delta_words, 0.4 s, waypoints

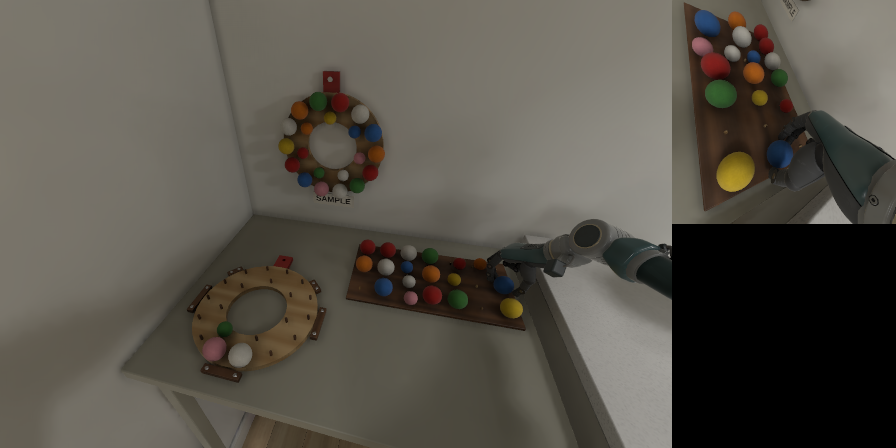R 407 524 482, 0 100 1, -53 -1 84, 45, tips 15 17 125, 23 77 126, 7 76 125, -10 40 66, -21 39 59. Base. Head -7 36. Camera 559, 0 58 81, 100 0 0

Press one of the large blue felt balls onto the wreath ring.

R right 0 close 9t501506500i500494500m500496500r500500500l500500500 B500500500
